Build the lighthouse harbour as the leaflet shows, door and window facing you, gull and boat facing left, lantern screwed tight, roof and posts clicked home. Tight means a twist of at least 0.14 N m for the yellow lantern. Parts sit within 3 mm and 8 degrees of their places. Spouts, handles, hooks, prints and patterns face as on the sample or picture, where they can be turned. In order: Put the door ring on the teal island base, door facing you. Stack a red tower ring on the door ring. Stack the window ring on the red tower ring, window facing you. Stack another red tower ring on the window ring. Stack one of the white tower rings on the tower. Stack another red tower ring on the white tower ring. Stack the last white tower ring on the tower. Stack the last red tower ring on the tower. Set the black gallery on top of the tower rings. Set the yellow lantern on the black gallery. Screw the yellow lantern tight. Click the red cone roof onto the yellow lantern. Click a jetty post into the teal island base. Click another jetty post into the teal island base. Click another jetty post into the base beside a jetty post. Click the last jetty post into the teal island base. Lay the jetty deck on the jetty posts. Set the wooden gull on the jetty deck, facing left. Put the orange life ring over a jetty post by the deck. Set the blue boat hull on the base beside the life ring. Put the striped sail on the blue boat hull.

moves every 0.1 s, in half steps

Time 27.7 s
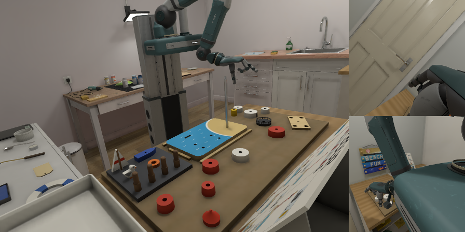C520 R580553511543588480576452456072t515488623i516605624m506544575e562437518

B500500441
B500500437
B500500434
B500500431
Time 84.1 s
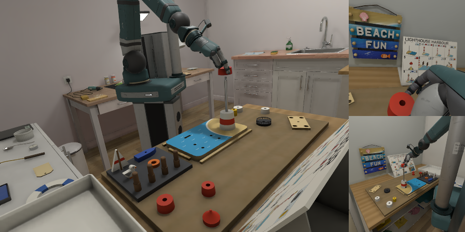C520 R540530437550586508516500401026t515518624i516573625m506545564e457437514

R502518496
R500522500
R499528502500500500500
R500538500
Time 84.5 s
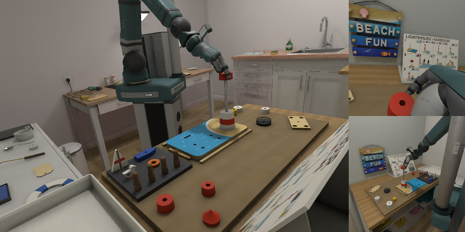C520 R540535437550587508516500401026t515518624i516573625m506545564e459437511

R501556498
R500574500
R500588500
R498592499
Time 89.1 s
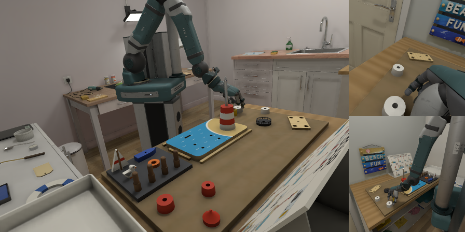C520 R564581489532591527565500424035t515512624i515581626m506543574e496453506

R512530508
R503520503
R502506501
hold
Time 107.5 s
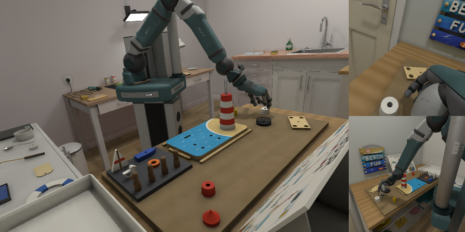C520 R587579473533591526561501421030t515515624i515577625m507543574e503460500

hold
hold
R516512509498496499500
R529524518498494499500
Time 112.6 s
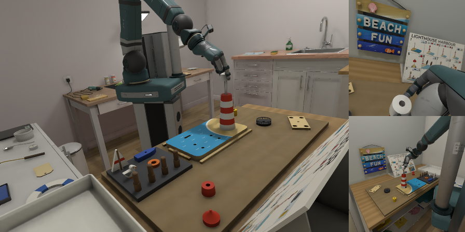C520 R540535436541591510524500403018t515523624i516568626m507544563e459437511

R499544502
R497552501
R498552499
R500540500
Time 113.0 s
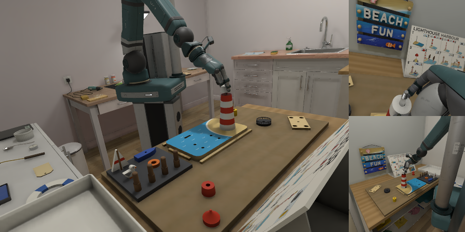C520 R540546436541591510524500403018t516523624i516568626m507544563e464439506

R500522500
R500508500t501507499i501493499
Rt500501500i500499500
Rt500498500i500502500
Rt500496500i500504500
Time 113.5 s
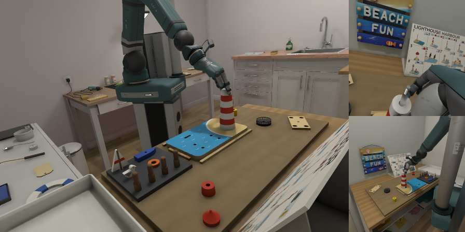C520 R540548436541591510524500403020t516522625i516569626m507544563e466440504

Rt500492500i500509500m500499503
Rt500494500m500500506
Rt500498499i500504499m500499507
Rm499500506
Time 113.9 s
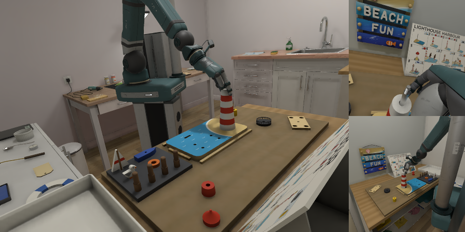C520 R540548436541591510524500403030t516515624i516578626m507544568e466440504

Rt500501500m499500505
hold
Rm500500502
hold
hold
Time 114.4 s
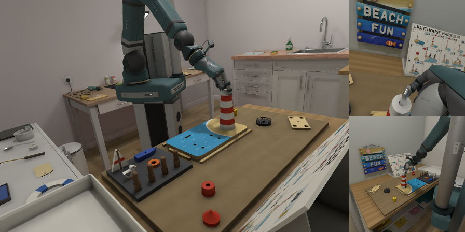C520 R540548436541591510524500403029t516516624i516577625m506543574e466440504

R494476495500502500500
R483452484500506500500t499501500
R466446464500512500500t500505500i500496500
R450456442500516500500t499500500i499500500
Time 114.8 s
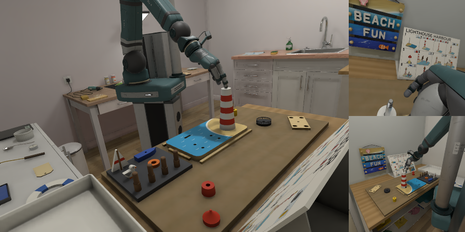C520 R535539431542591507518500402026t515519624i516575625m506543574e461438508

R449488424500518500500t500505500i500495500
R455522415500518500500t500499500i500501500
R461544412500518500500i500501500
R461552412500516500500
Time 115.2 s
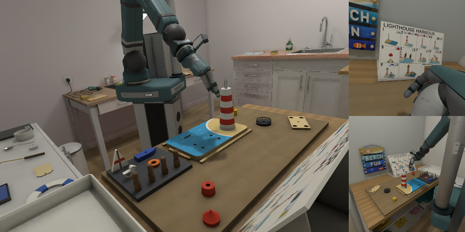C520 R527542415542591503506500400026t515519624i515575625m506543574e463441500

R462554414500516500500
R462554414500514500500t500499500
R462556414497514501500
R462556414498512499500
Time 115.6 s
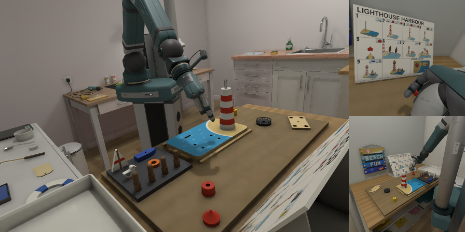C520 R519556395542591498494500400027t515518624i515576625m506543574e467448485

R462554414500512500500
R462554414498512499500
R462554414498512499500
R464554415498512499500
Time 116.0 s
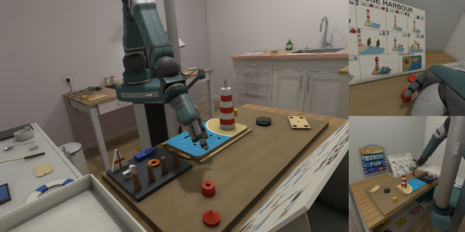C520 R512567376542591494485501401027t515518624i515576625m506543574e469458470

R464554415500510500500
R464552420500510500500
R469544433498508499500
R475534449497506501500
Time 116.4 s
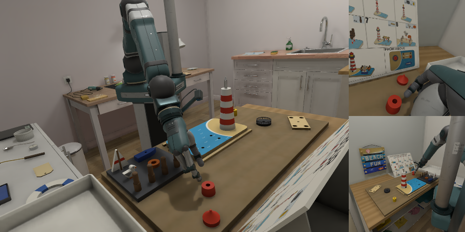C520 R506577360541591492478501402027t515518624i515576625m506543574e468471458

R487518472
R493506490
hold
hold
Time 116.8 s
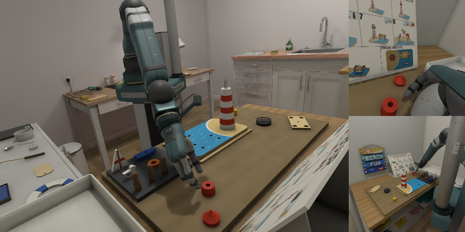C520 R505579358541591491478500403027t515518624i515576625m506543574e468474455

R516510494500498500500
R530524487500496500500
R527532490
R513530495
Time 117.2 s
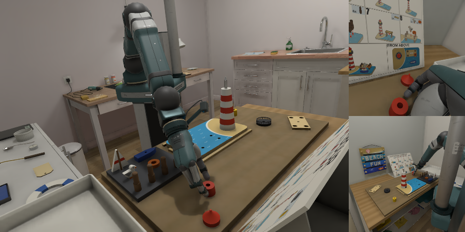C520 R509584356541591492480500402027t515518624i515576625m506543574e470479453

R504518500
hold
hold
R500500500t500505500i500495500
hold
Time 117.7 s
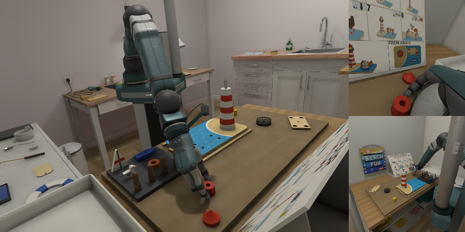C520 R510586356541591492480500402026t515518624i515575625m506543574e470481452

Rt500505500
Rt500504500i500496500
Rt500504500i500496500
Rt500504500i500496500
Rt500505500i500496500
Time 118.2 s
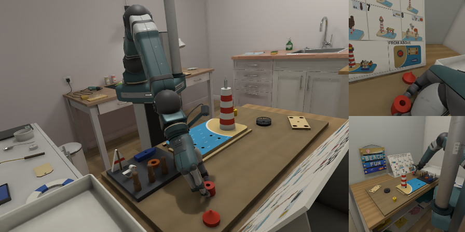C520 R510586356541591492480500402016t515526625i515569626m506543574e470481452

Rt500502499i500498499
Rt500506498i500493498m500500499
Rt500511497i501489497m500500497
R499496502500500500500t501513497i502488497
R501474507m500500497
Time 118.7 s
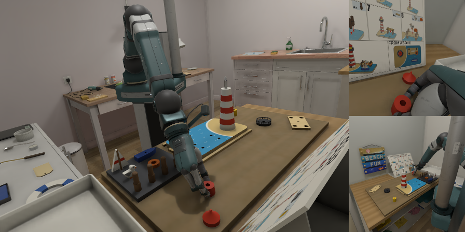C520 R510585356541591492480500402014t515527624i516568625m506544571e470480452

R504450520500498500500m500500497
R514438546500494500500i501488497m500500497
R521434569500492500500m500500497
R525432580500492500500
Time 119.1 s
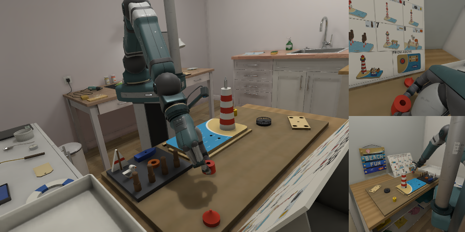C520 R512575363542591492482500402014t515527624i516568625m506544568e470468460

R527430585500490500500m500500497
R527430585502490501500
R529432586502490501500m500500497
R529432586502490501500
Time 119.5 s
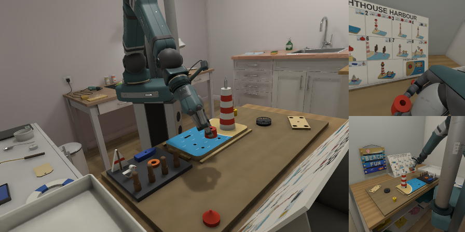C520 R517560381542591495489499401014t515527624i516568625m506544565e469454475

R529430586502488501500
R530430587500488500500m500501499
R530430587500488500500
R531430585502488501500
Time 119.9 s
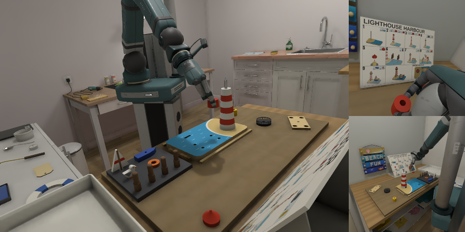C520 R522545399542591498498499400014t515527624i516568625m506544563e464443492

R530432587502486501500
R530432587502486501500
R534436588502484501500
R544458591502482501500
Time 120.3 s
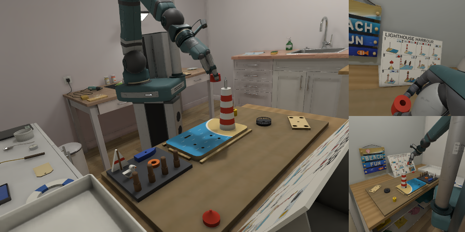C520 R529529420542591503509499400014t515527624i516568625m506545563e458438509

R553482591502480501500
R553504575500482500500
R546518554500484500500
R530516531
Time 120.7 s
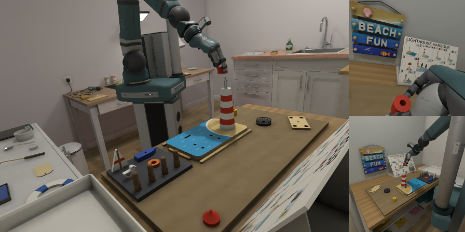C520 R537528434541591508522499402014t515527624i516568625m506545563e456437514

hold
hold
hold
hold
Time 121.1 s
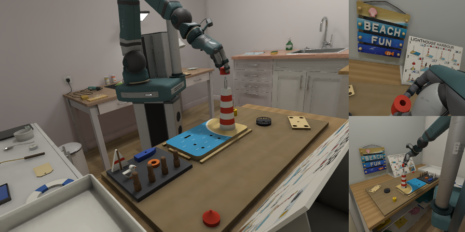C520 R540529437541591510524500403014t515527624i516568625m506545563e457437514

R500500500500500500500
R500502500
R503508499
R503514499
R503518499
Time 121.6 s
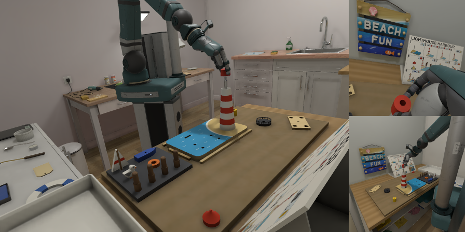C520 R540531437541591510524500403014t515527624i516568625m506545563e458437513

R500522500
R499528502
R500534500
R500542500
